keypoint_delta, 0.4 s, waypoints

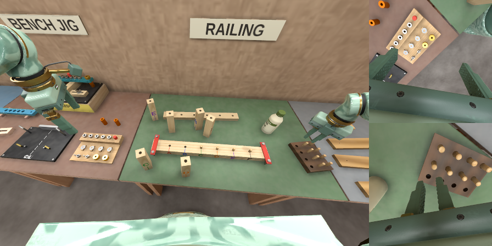R 580 502 311, -1 100 0, 65 0 -76, 21. L -360 312 273, 0 100 -1, 42 -1 -91, 110. Base. Head -1 52. Camera 1417, 0 78 62, 100 0 0

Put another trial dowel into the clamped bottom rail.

R519510502502501500502501500 L500500500
